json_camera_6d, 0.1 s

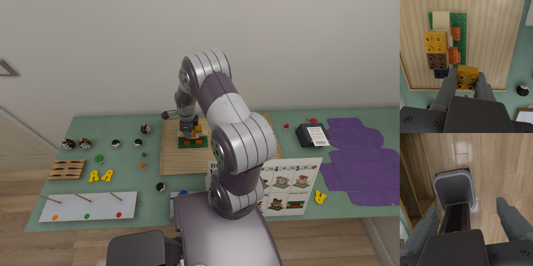R 388 491 429, 0 55 84, 16 83 -54, 94. L -51 -4 834, 0 54 84, -12 84 -54, 31. Base. Head 81 57. Camera 867, 0 -55 -84
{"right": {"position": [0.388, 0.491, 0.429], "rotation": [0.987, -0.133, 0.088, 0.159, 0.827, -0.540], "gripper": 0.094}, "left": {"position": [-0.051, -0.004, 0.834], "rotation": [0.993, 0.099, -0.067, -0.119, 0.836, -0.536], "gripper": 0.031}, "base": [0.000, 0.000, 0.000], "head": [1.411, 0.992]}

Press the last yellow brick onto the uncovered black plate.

{"right": {"position": [0.388, 0.491, 0.429], "rotation": [0.987, -0.133, 0.088, 0.159, 0.826, -0.540], "gripper": 0.094}, "left": {"position": [-0.073, -0.035, 0.856], "rotation": [1.000, 0.004, -0.005, -0.006, 0.841, -0.541], "gripper": 0.021}, "base": [0.000, 0.000, 0.000], "head": [1.409, 0.992]}
